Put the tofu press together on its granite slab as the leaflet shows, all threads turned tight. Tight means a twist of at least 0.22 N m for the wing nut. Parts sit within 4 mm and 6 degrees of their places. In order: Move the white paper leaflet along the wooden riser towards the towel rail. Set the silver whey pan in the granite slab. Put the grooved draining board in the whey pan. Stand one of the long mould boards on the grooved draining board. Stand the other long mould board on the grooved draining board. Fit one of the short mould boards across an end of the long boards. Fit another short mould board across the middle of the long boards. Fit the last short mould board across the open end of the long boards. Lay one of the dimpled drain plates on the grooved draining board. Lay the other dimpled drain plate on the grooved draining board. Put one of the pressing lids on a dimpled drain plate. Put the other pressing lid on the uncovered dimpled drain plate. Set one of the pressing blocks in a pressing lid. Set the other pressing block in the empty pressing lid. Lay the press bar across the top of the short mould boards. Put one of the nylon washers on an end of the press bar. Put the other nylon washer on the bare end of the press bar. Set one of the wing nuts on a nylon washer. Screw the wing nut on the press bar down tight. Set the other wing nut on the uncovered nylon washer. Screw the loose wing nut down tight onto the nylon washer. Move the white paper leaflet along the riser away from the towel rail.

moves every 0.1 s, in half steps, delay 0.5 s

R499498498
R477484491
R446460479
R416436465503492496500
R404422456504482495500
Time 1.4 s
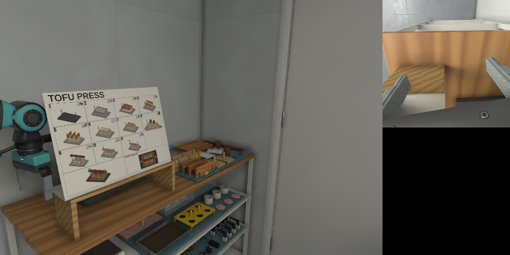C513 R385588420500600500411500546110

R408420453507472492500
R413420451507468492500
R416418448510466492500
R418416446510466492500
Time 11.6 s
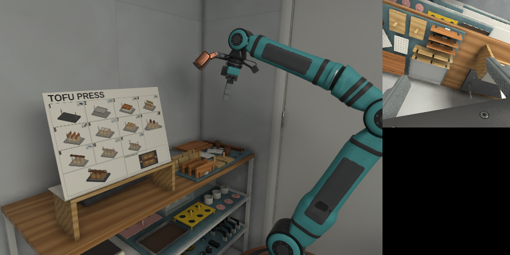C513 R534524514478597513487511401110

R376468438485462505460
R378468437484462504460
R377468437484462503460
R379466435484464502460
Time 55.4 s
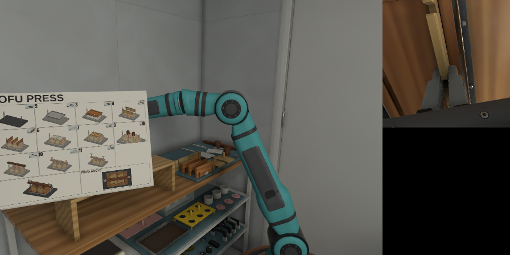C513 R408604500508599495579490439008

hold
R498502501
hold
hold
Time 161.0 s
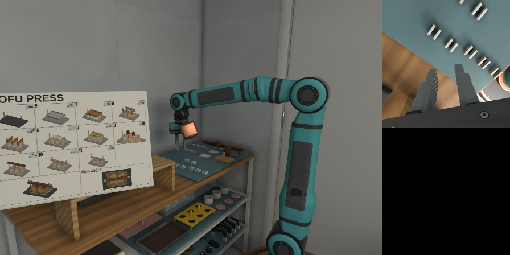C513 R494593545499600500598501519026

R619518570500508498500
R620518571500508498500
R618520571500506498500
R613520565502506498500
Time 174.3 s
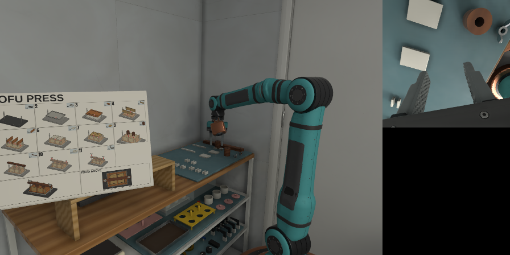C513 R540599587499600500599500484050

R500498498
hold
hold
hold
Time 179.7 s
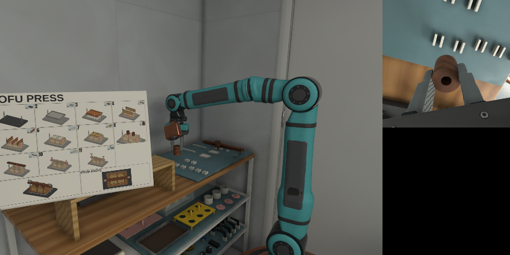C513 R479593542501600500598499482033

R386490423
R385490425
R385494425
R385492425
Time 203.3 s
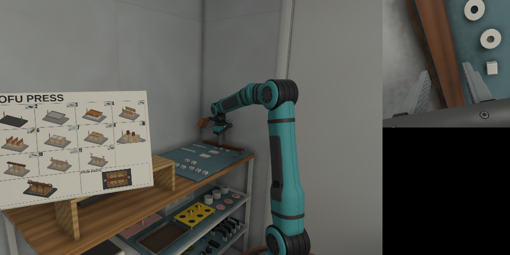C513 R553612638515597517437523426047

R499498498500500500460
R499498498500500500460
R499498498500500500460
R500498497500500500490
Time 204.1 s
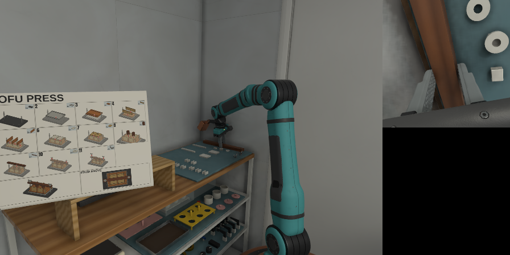C513 R553615638515597517437523425033

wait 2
R500486497
R495470494
R474448472501492502500
R449436446501484502500
R428436419500474500500
R416442408500472500500
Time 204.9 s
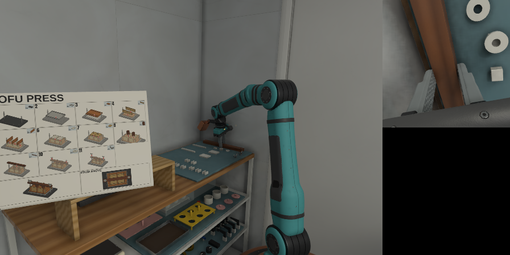C513 R553615638515597517437522425033

R409452405500470500500
R406456404500470500500
R406458405500470500500
R404460406498470501500
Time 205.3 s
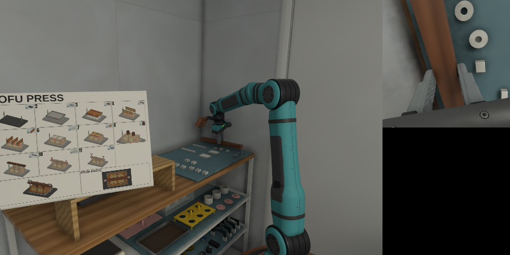C513 R547606631513597519443523421032

R404458406498470501500
R404458406498470501500
R403458406501470502500
R404458405501470502500
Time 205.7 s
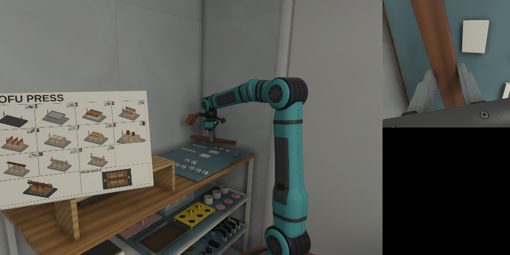C513 R531599615510597521458523412032

R404460406501470502500
R403460407498470500500
R402460408498470500500
R402462406498470500500
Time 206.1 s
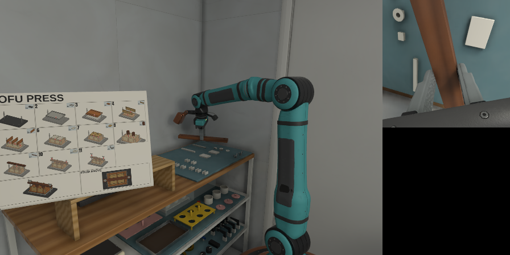C513 R515592600506597522474523406032

R401462407500470502500
R401462407500470502500
R402464408498470502500
R400464408498470500500
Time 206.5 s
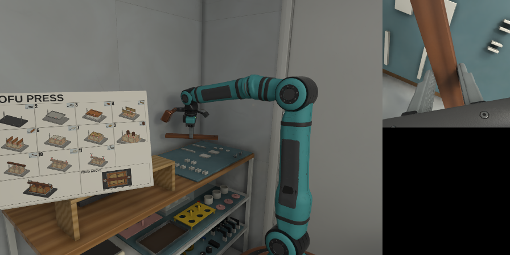C513 R498586584503597523491523403032

R400466407498470500500
R399468406500470500500
R401470406500470502500
R400472406500470502500
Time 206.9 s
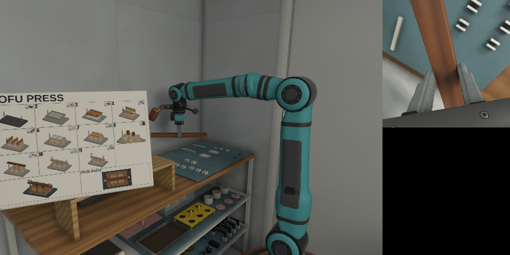C513 R482579569498597523508523403032

R399474407498470501500
R399476407498468499500
R398480407498470499500
R399484406500470500500
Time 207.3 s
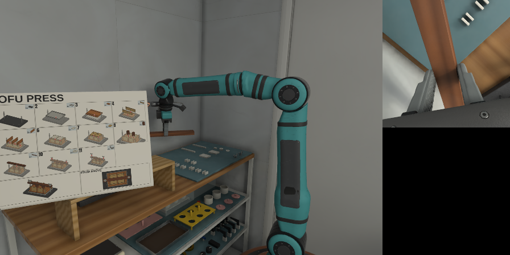C513 R465574553495597523525523406032

R399490405499470502500
R401494405499468502500
R400502405499470502500
R400508404499470502500
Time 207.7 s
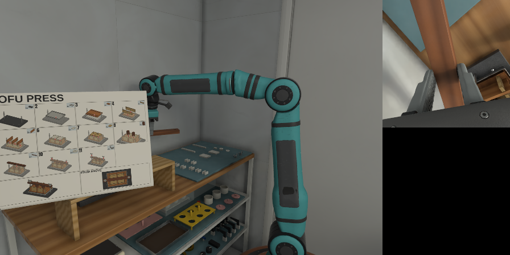C513 R447571538491597521542523412032

R401520404499470502500
R405528408499470502500
R414544416500472500500
R427552426500474500500
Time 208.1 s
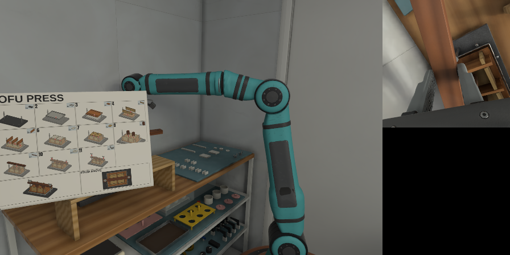C513 R430570521487597519557523421032

R454542450500482500500
R477522475
hold
hold
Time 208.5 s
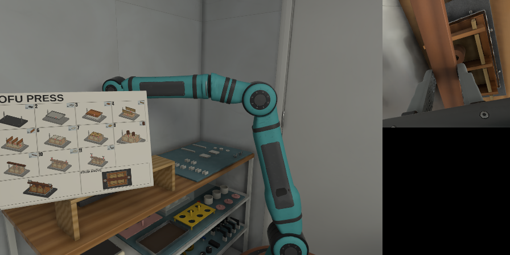C513 R413574506484597516570523432032

R503498500
hold
R506498501
hold
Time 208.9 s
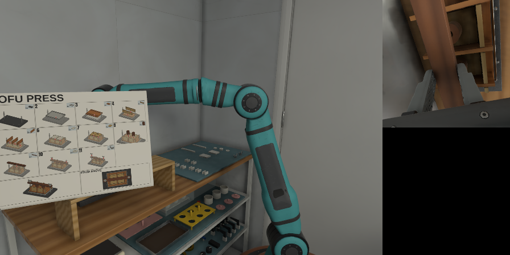C513 R407580499483597515575523438032

hold
R504496502
hold
hold
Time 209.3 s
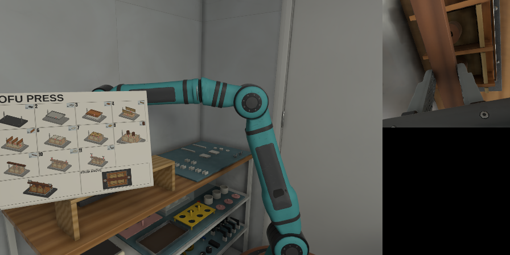C513 R407580499483597515575523438032

R504496499499500498500
R504496499495500494500
R504498499492500491500
R503504500
R503508500
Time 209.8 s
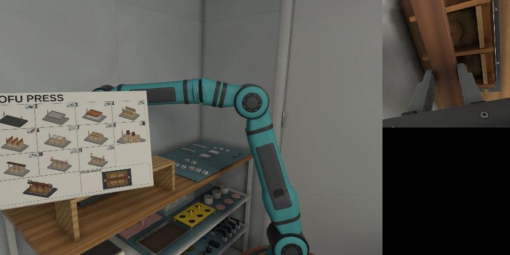C513 R407580500483597515575523438032

R504510499
R504510499497500497500
R504510499489500491500
R503510500483500483500
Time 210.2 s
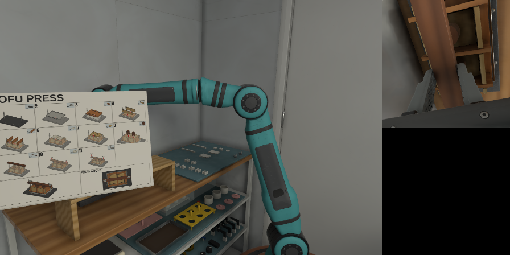C513 R408581499486598512576518437032

R501510502479500481500
R503510500476498481500
R503508500481500487500
R504508502488500492500
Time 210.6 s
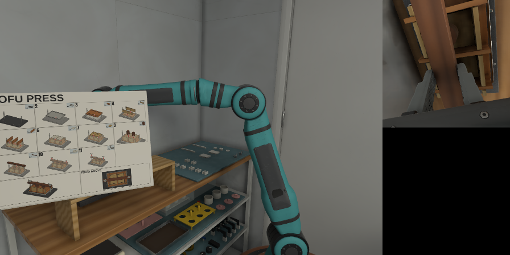C513 R408583499488599511576516437032

R503510500
R503512500
R503512500
R502510499504500499500
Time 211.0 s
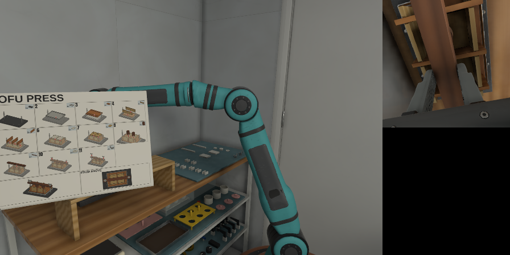C513 R408585500499600499577500436032

R502508499
R502510499506500498500
R502516499504500499500
R501496502500500500500
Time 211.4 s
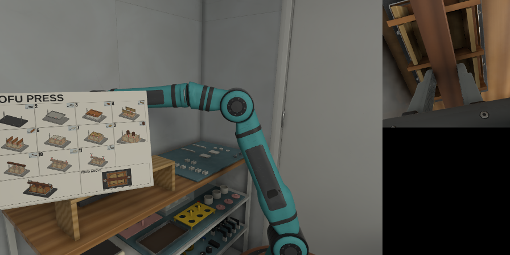C513 R408588500501600495577496436032

R500496503
R500496503
R501496502500500500500
hold
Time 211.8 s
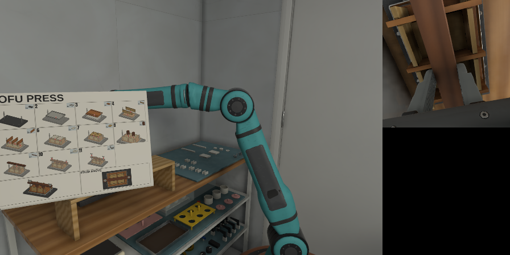C513 R408588500502600497577497436032

hold
R500494500505500503500
R502492499508500506500
hold
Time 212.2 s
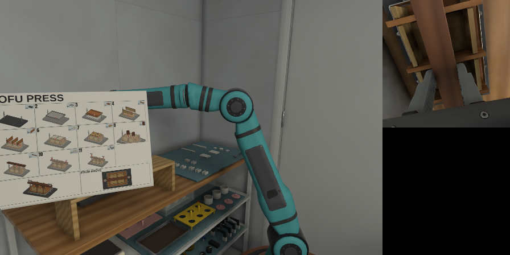C513 R408588500502600497577496436031

hold
hold
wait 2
R503498500501500502500
R504500499
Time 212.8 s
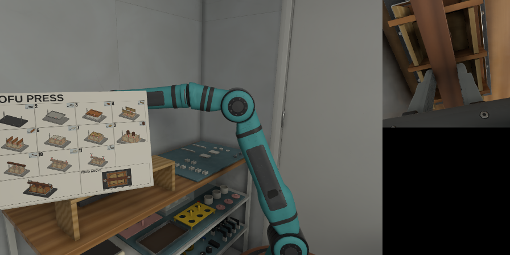C513 R408588499500600500577500436031

R504502499
R503502500
R503502500
R503504500
R503506500
R503508500
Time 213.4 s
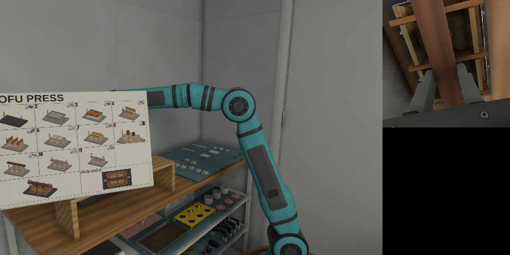C513 R408588499499600501577501436031

R503508500
R503508500
R503508500
hold
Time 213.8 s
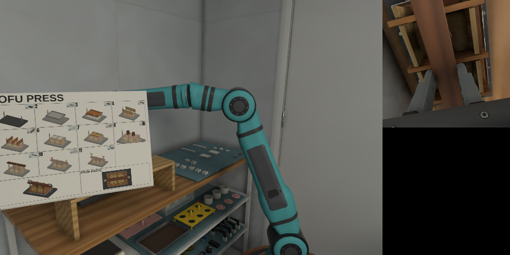C513 R408590499499600501577501436031

R502502499
hold
hold
R502500499500500500513
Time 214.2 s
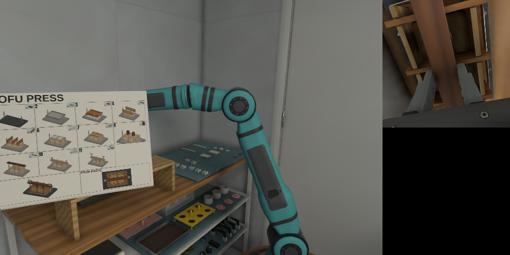C513 R408591500499600501577501436031

hold
hold
hold
R503486500
R503468500
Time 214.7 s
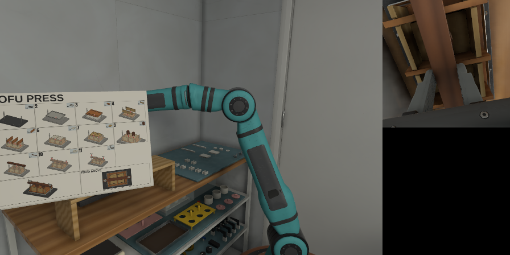C513 R408592500499600501577501436033

R518456519
R546460552
R573474585
R589488600
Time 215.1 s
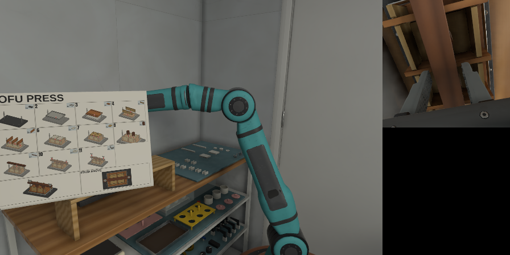C513 R408592499500600501577501436044

R595496601
R596500600
R597502598
R602504597
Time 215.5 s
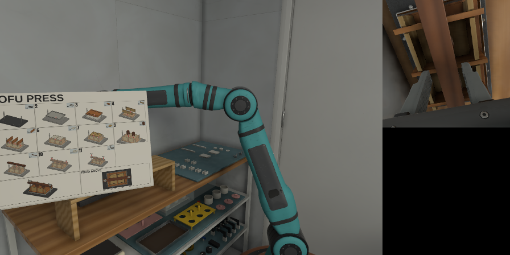C513 R413587506499600501577501436044

R602508595
R604508593
R602510592
R605510592
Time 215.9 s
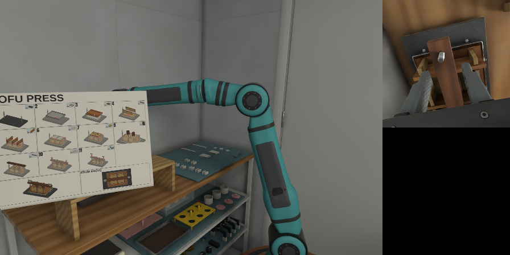C513 R429587523499600500577501436044

R605512589
R607512588
R607514588502500499490
R607514588
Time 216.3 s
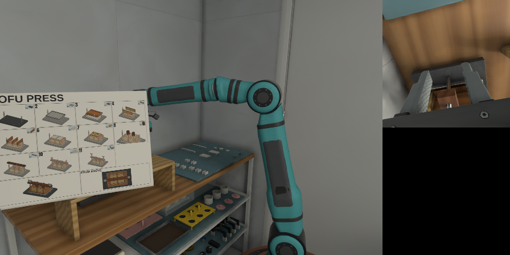C513 R446589539499600500577501436044

R608516587
R610516586
R610516586
R609516584
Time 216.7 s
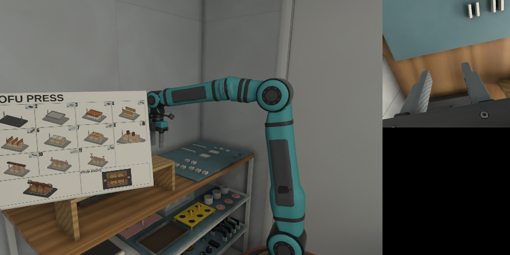C513 R464591555499600500577501436035

R609514584
R610516583
R610516583
R610518583
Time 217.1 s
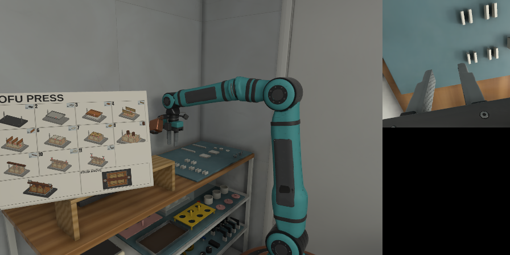C513 R482594570499600501577501436034

R610516583500500497500
R610516583
R610516583
R610516583
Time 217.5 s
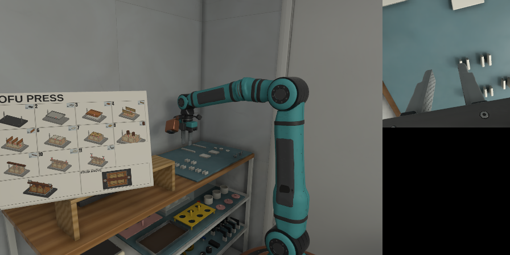C513 R500597584499600501577501436034

R610514583
R610512583
R609512581
R609512581
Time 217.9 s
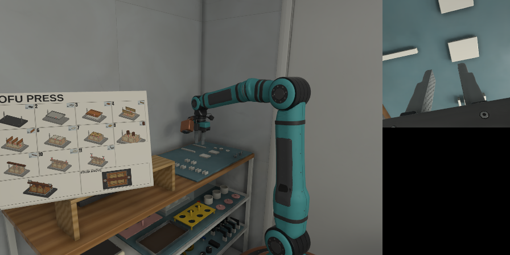C513 R519600598500600500577500436034

R590510568
R556506542
hold
hold
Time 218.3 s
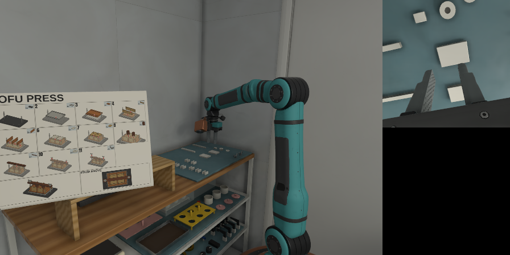C513 R537603612500600500577500436034

R499496498
hold
hold
hold
